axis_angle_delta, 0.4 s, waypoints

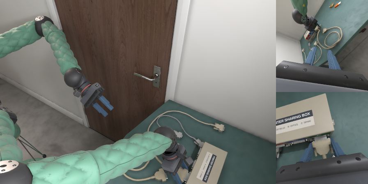R 408 -932 53, 4 -47 -88, -100 -7 0, 54. L 410 -543 179, 1 -88 -48, -44 43 -79, 36. Camera 10 -1006 883, 57 42 -70, 59 -81 0

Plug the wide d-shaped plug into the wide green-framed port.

right position: -0.1 -1.0 -0.1; rotation: -0.66 -0.03 0.75 3.6; gripper: 4.4
left position: 0.0 0.0 0.0
